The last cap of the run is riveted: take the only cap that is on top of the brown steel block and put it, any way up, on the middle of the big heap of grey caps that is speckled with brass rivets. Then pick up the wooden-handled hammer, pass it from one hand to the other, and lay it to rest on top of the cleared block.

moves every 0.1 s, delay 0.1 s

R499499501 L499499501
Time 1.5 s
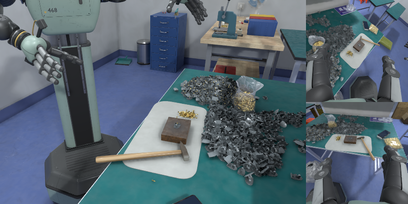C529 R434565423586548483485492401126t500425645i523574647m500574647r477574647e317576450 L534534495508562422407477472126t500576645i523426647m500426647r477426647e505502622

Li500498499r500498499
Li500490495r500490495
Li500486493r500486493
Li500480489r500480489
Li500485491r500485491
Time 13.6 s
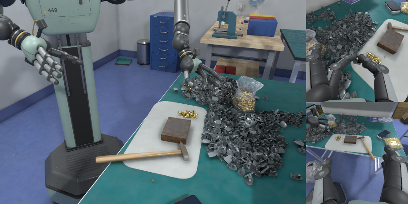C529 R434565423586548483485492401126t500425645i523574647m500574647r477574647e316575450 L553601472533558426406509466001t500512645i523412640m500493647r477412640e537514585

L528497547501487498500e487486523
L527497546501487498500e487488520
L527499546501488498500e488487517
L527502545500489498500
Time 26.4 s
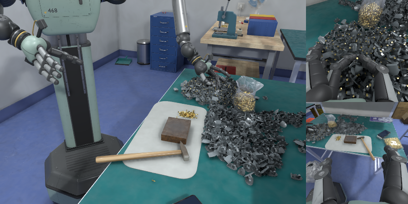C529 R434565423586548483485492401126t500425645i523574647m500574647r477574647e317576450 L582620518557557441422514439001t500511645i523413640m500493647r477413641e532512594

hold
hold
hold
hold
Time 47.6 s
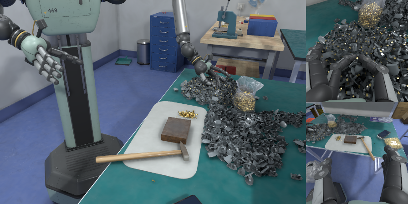C529 R434565423586548483485492401126t500425645i523574647m500574647r477574647e317576450 L582620518557557441422514439001t500511645i523413640m500493647r477413641e532512594

hold
hold
hold
hold
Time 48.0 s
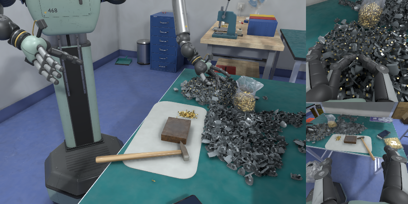C529 R434565423586548483485492401126t500425645i523574647m500574647r477574647e317576450 L582620518557557441422514439001t500511645i523413640m500493647r477413640e532512594

hold
hold
hold
hold
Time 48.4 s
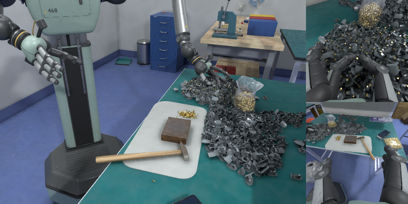C529 R434565423586548483485492401126t500425645i523574647m500574647r477574647e317576450 L582620518557557441422514439001t500511645i523413640m500493647r477413641e532512594

hold
hold
hold
hold
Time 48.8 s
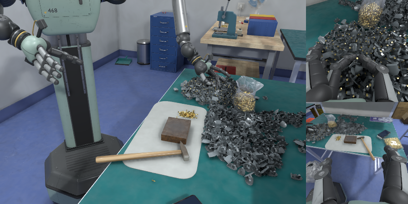C529 R434565423586548483485492401126t500425645i523574647m500574647r477574647e317576450 L582620518557557441422514439001t500511645i523413640m500493647r477413641e532512594

hold
hold
hold
hold
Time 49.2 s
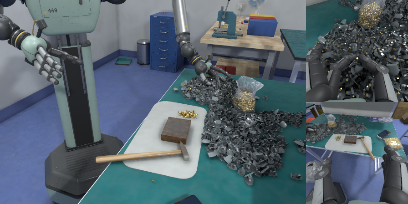C529 R434565423586548483485492401126t500425645i523574647m500574647r477574647e317576450 L582620518557557441422514439001t500511645i523413640m500493647r477413641e532512594

hold
hold
hold
hold
